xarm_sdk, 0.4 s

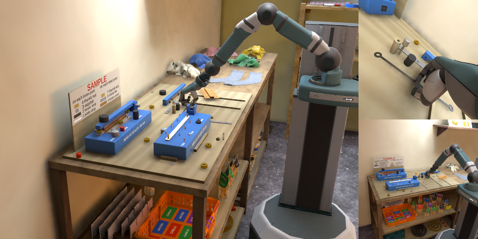R 134 -634 13, 7 0 -100, 0 -100 0, 0, tips 18 37 106, 19 53 108, 6 44 68. Base. Camera 1941 -66 701, -88 -30 -37, -32 95 1
arm.set_servo_cartesian([133.9, -633.7, 12.9, 180.0, -3.8, -0.1])
arm.set_gripper_position(0)
arm.move_thumb(17.6, 37.5, 106.4)
arm.move_index(19.0, 52.5, 108.0)
arm.move_middle(6.2, 43.6, 68.5)
base.move(0.0, 0.0, 0.0)

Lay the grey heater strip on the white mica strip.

arm.set_servo_cartesian([134.0, -633.8, 22.6, 180.0, -4.0, 0.0])
arm.move_thumb(17.8, 40.3, 104.7)
arm.move_index(19.4, 49.9, 106.5)
arm.move_middle(6.2, 43.6, 65.4)
base.move(0.1, 0.0, 0.0)
